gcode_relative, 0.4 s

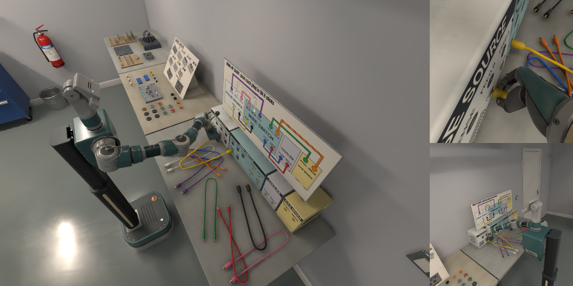R 722 -1 900, 44 35 -83, 2 -93 -37, 17, tips 10 31 124, 21 63 125, 3 63 125, -10 43 56, -22 42 50. Base. Camera 223 -870 1979, 31 57 -76, 88 -48 1

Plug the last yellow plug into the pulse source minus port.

G91 G1 X4.6 Y-0.1 Z0.0 A0.0 B0.0 C0.0 S1.9
M100 (thumb) 0.9 1.2 -0.5
M100 (base) -0.4 0.0 0.0
